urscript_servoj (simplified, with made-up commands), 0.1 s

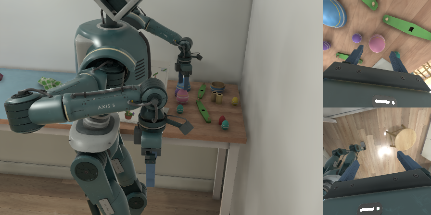R joints 83 123 -69 129 102 -99 8, 197 -481 1108, 0 -1 -100, 0 -100 1, 110. L joints 85 97 -109 109 -97 67 -150, 305 492 906, 0 -1 -100, 28 -96 1, 76. Torso joints 463. Base. Camera 230 -1287 1708, -1 88 -47, 100 3 3
right: servoj([1.4468, 2.1388, -1.2052, 2.2448, 1.7799, -1.7286, 0.1339])
right: rq_move(0)
left: servoj([1.4906, 1.6894, -1.9099, 1.9020, -1.6998, 1.1674, -2.6228])
left: rq_move(79)
set_torso([0.463])
set_base([0.000, 0.000, 0.0000])

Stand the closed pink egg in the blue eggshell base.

left: servoj([1.4831, 1.6834, -1.9165, 1.8966, -1.7029, 1.1531, -2.6203])
set_base([0.000, 0.000, 0.0003])
